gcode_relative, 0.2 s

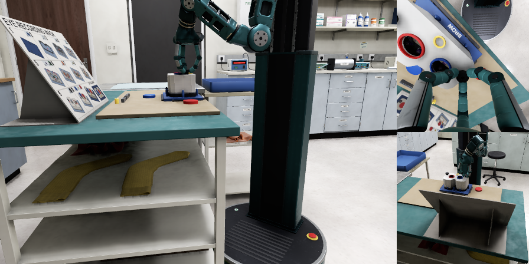R 244 -251 988, 0 0 -100, 53 85 0, 19, tips 0 -18 151, 15 9 151, -16 9 151. Base. Camera 1046 402 1014, -77 -58 -26, -60 80 -1

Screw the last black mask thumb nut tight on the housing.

G91 G1 X-0.1 Y0.1 Z-0.7 A0.0 B0.0 C0.0 S21.2
M100 (thumb) 0.0 -11.0 4.1
M100 (index) 14.6 7.5 7.5
M100 (middle) -14.3 9.2 7.1
